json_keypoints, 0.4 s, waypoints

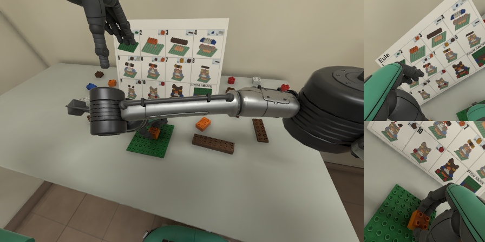R 443 173 45, 1 0 -100, 100 -6 1, 25, tips 15 25 124, 24 65 126, 7 66 125, -10 43 56, -22 41 51. L 495 217 269, 0 0 -100, -100 0 0, 96, tips 15 12 123, 21 -106 124, 4 -106 125, -13 -107 122, -28 -104 102. Base. Head 11 33. Camera 217 17 382, 63 16 -76, 18 -98 -6
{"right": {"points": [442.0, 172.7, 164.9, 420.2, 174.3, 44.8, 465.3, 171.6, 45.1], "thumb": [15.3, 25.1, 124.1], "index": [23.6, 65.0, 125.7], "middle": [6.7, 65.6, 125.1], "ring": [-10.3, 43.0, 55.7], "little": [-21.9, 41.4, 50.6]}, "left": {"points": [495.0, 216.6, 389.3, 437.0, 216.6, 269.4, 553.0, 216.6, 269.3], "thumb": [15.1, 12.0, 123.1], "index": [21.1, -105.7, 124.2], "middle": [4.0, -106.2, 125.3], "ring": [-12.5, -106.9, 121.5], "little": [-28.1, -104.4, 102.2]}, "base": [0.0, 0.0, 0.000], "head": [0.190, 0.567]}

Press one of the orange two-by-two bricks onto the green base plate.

{"right": {"points": [440.9, 168.3, 153.3, 427.5, 169.8, 33.1, 457.6, 167.6, 33.5], "thumb": [19.9, 62.0, 108.3], "index": [20.4, 44.5, 118.5], "middle": [5.5, 47.4, 117.1], "ring": [-10.5, 43.2, 55.6], "little": [-21.2, 40.6, 51.4]}, "left": {"points": [495.2, 216.4, 389.3, 437.1, 216.3, 269.3, 553.1, 216.4, 269.3]}}
